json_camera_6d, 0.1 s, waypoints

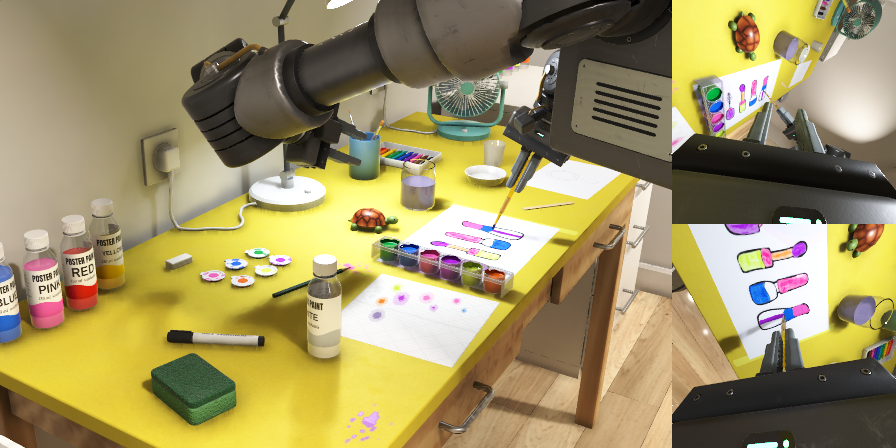R 311 -71 1416, -31 79 54, -80 -52 30, 6. L 30 -123 1330, 69 22 69, 22 -97 9, 33. Camera 591, 1 -92 -40
{"right": {"position": [0.311, -0.071, 1.416], "rotation": [-0.517, 0.335, -0.787, -0.799, -0.519, 0.304], "gripper": 0.006}, "left": {"position": [0.030, -0.123, 1.330], "rotation": [-0.688, -0.087, 0.721, 0.217, -0.972, 0.090], "gripper": 0.033}}

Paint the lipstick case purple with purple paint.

{"right": {"position": [0.313, -0.065, 1.417], "rotation": [-0.517, 0.335, -0.787, -0.799, -0.519, 0.304], "gripper": 0.000}, "left": {"position": [0.031, -0.123, 1.330], "rotation": [-0.687, -0.093, 0.721, 0.224, -0.971, 0.087], "gripper": 0.033}}
